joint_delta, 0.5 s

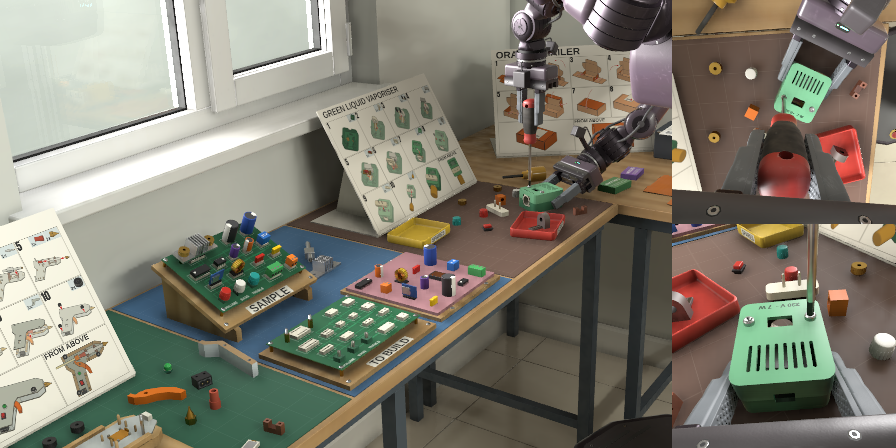R joints 61 46 -120 85 13 25 -124, 455 -68 758, 21 87 -45, 97 -24 -1, 66. L joints 117 -6 -129 83 -51 31 -84, 488 -46 945, -1 1 -100, -100 -8 1, 31. Torso joints 742. Base. Camera -827 1508 1478, 75 -56 -36, -62 -78 -6

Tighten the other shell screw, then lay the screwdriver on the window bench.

R504499498499497506497490 L496512519503478487568496 B500500500
